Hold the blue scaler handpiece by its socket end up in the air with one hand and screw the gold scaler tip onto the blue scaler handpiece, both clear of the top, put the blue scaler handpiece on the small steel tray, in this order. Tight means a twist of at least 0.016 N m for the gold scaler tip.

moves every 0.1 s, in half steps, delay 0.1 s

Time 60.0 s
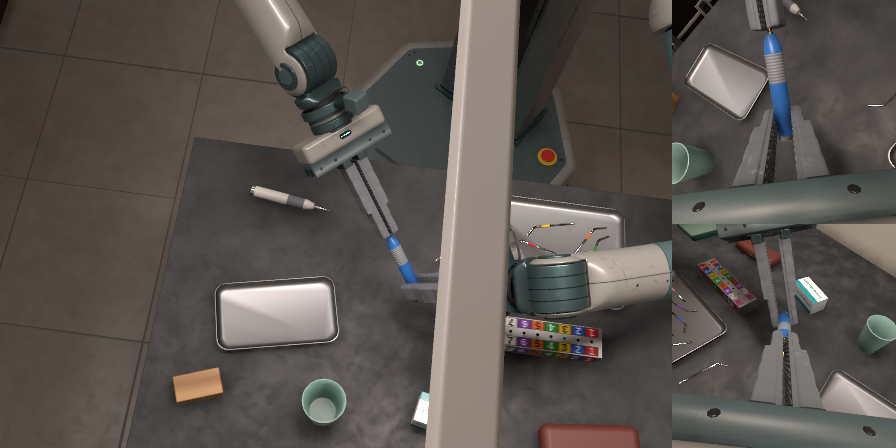C565 R537787379546558432415506448004e467709491 L546801364444578528569526567017e660772375

R503498505569588393500
R503498505571590392500
R503498505572590391500
R503498505572590391500e486554508
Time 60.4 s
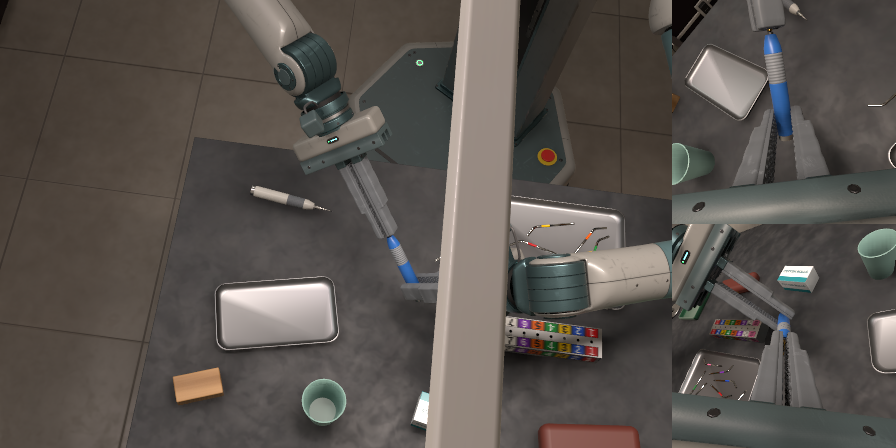C565 R537787380546557432423564502004e463720494 L546801365444578528569526567017e660772375

R503498505572590391500
R503498505571590392500
R503498505571590392500e493550504
R502498503571590392500
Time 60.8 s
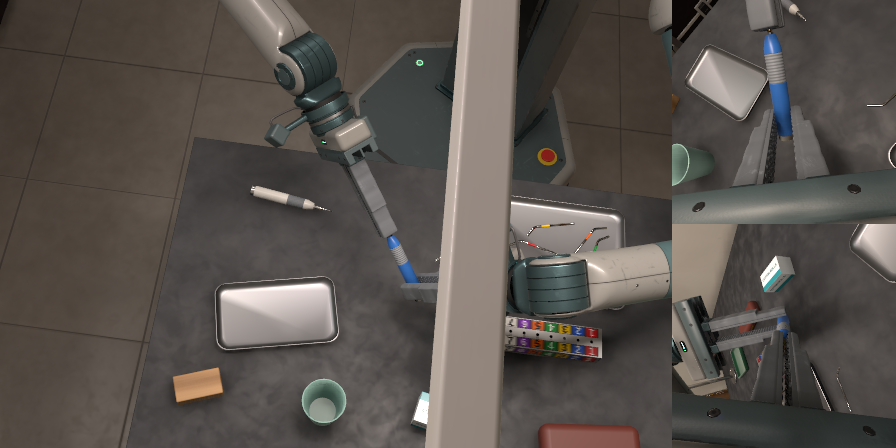C565 R537787380546557432482581556004e460728495 L546801365444578528570526567017e660772375

R502498503571590392500e497548502
R502498503572590391500
R502498503571590392500
R502498503571590392500e499552503
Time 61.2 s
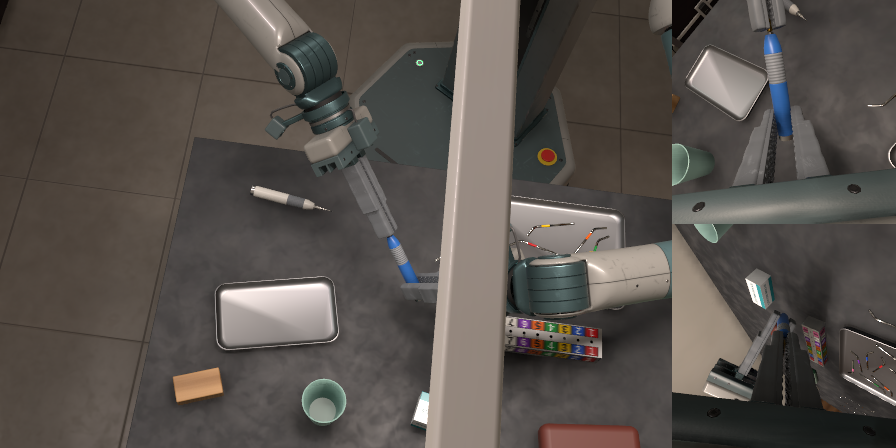C565 R537787380546558432560536571004e459738496 L546801365444578528570526567017e660773375

R502498503571590392500
R502498503571590392500e503550501
R502498503572590391500
R502498503571590392500e504550502
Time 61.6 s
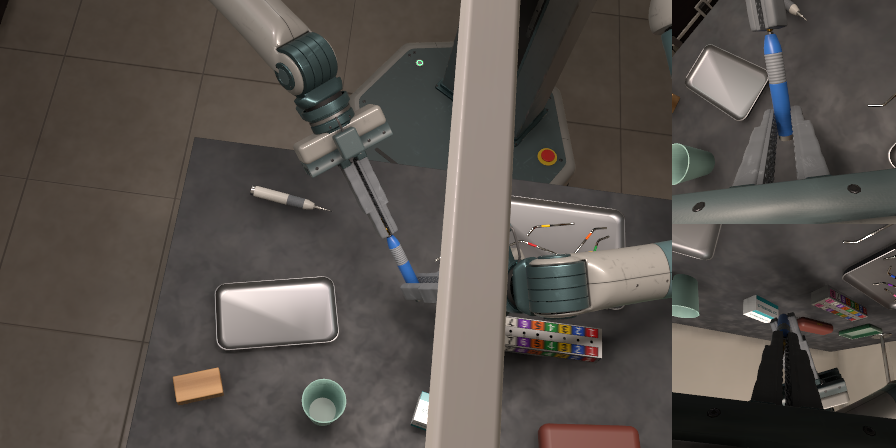C565 R537787380546558432589478541004e459743497 L546801365444578528569526567017e660772375

R502498503571590392500
R502498503571590392500e505544501
R502498503572590391500
R502498503572590391500
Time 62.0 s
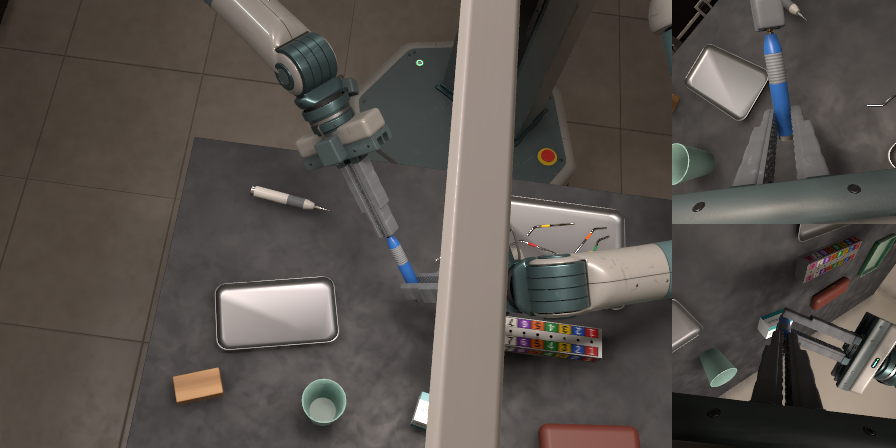C565 R537787380546557432566427483004e460751497 L546801365444578528569526567017e660772375

R502498503572590391500
R500498504571590392500e512550500
R500498504571590392500
R500498504571588392500
